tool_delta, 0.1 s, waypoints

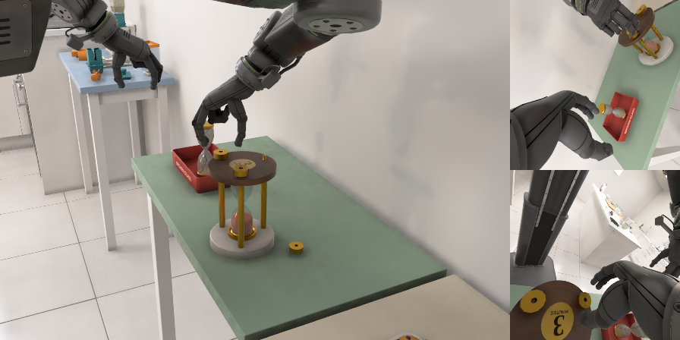R -55 337 843, 0 100 0, -99 0 11, 46, tips 13 10 104, 20 69 105, 6 69 106, -9 34 55, -18 33 50. L -238 288 1030, -3 95 31, -100 0 -9, 50, tips 13 -7 105, 20 -71 106, 5 -70 105, -8 -34 56, -18 -32 50. Base. Camera 533, 0 42 91, 100 -1 0

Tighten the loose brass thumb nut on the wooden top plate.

R500500503500500478499t500501500i500500500m500500500r500500500l500500500 L500500500500500501501t500500500i500501500m500501500r500500500l500500500 B501500500
